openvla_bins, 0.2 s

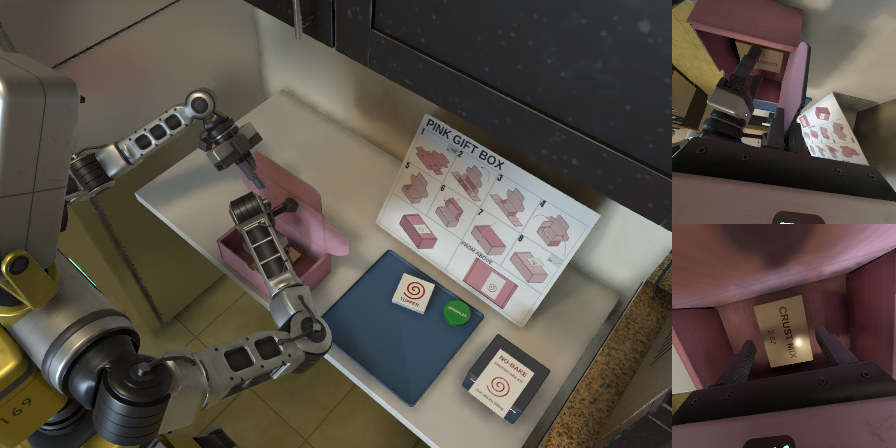R -142 69 1264, 14 46 88, 76 52 -39, 83. L -165 -92 1226, 56 78 30, 65 -63 43, 3. Base. Camera 1904, 0 -60 -80

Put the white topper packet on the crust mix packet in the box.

131 111 99 128 128 128 192 128 128 128 128 128 128 12 128 128 128
